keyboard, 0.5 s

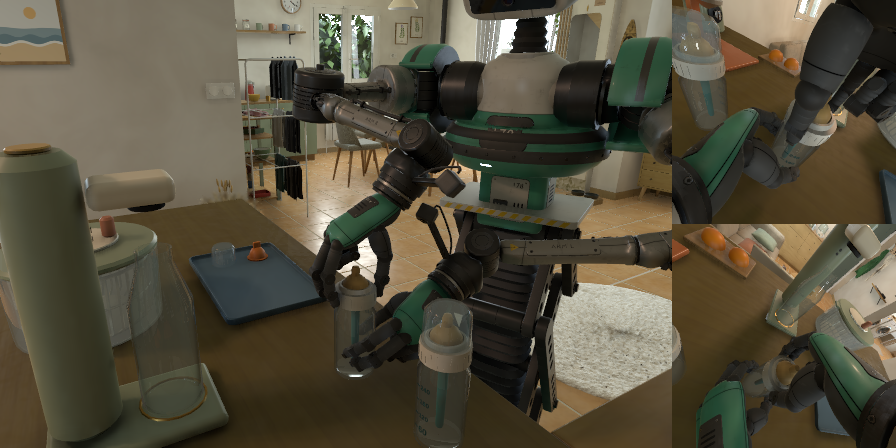R 24 302 590, -1 100 0, -96 -1 -29, 51, tips 13 13 124, 24 78 125, 6 79 125, -10 42 56, -22 42 51. L 32 380 588, -76 61 22, 24 -5 97, 53, tips 15 -13 124, 24 -81 125, 7 -81 125, -10 -43 56, -22 -42 51. Base. Camera 429, 0 32 95, 100 1 0

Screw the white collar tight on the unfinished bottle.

R> e21 x15 thumb 1 0 0 L> x15
